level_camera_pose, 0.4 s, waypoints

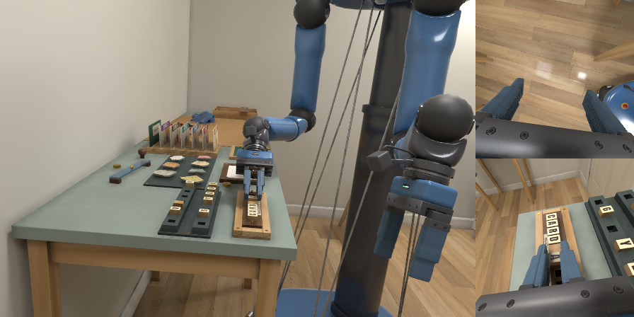R 58 294 806, -3 59 -81, -100 0 3, 21. L 267 262 473, -23 95 -23, -5 23 97, 94. Base. Camera 348, 2 25 97, 100 -7 0
R515574452497559419400500503021 L567566368477595477495523597094 B500500500

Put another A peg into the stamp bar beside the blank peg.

R515578452498559420400500503000
